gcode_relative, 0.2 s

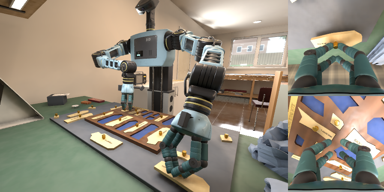R 366 69 72, 3 -4 -100, 81 59 0, 20, tips 18 -18 131, 19 18 131, -19 16 130, -19 -16 130. L 623 485 63, 46 -8 -89, 18 98 0, 7, tips 19 11 130, 19 -13 130, -19 -7 128, -19 5 128. Base. Camera 866 581 281, -77 -60 -20, -62 79 0

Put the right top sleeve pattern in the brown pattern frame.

T1 G91 G1 X27.0 Y-34.7 Z1.0 A-2.4 B-2.3 C16.7 S20.3
T1 M100 (ring) 0.0 -1.4 0.4
T2 G91 G1 X-19.7 Y-12.9 Z16.3 A0.1 B0.1 C-6.0 S0.0
T2 M100 (middle) 0.0 1.0 -0.5
T2 M100 (ring) 0.0 -0.9 -0.5
